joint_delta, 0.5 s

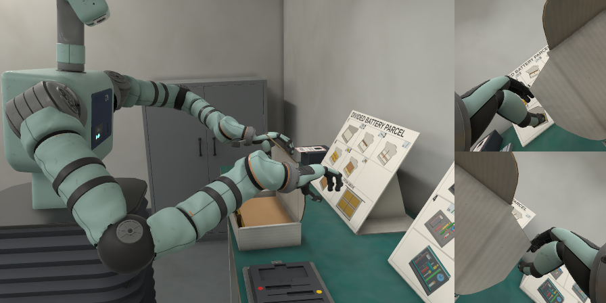R joints 38 42 -29 101 27 -45 59, 629 -162 153, 52 29 -80, 81 12 57, 27, tips 13 23 103, 18 57 104, 4 68 105. L joints 64 65 -75 109 7 -54 122, 608 185 150, 55 -22 -80, -82 2 -57, 36, tips 13 -15 105, 17 -64 105, 3 -64 105. Torso joints 237. Base. Camera 373 -940 463, 5 97 -25, 100 -6 -4

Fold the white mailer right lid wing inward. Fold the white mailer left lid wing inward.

R500498500500498498501509t500492501i500507501m500496500 L499496500499499497500499i500500500m500500500
